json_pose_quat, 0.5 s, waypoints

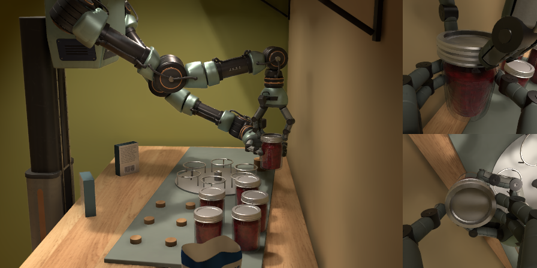R 636 -94 208, 0 -2 -100, -88 48 -1, 63, tips 0 -40 145, 12 41 147, -12 39 146. L 633 -94 153, 41 -91 -11, -91 -41 1, 61, tips 0 39 145, 12 -39 147, -12 -40 147. Base. Camera 541 -1708 587, -8 97 -23, 100 8 -1
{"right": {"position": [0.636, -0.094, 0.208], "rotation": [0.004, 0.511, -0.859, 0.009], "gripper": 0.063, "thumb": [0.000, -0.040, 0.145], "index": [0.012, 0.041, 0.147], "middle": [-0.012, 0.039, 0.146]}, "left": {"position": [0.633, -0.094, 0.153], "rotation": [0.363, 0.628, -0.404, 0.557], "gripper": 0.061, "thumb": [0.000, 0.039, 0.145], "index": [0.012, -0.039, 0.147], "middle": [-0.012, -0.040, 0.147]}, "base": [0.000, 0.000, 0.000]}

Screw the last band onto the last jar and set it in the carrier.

{"right": {"position": [0.636, -0.095, 0.206], "rotation": [0.002, 0.138, -0.990, 0.007], "gripper": 0.048, "thumb": [0.000, -0.012, 0.138], "index": [0.012, 0.017, 0.143], "middle": [-0.012, 0.016, 0.142]}, "left": {"position": [0.633, -0.094, 0.154], "rotation": [0.362, 0.627, -0.404, 0.559], "gripper": 0.047, "thumb": [0.000, 0.003, 0.133], "index": [0.012, -0.009, 0.139], "middle": [-0.012, -0.009, 0.140]}}
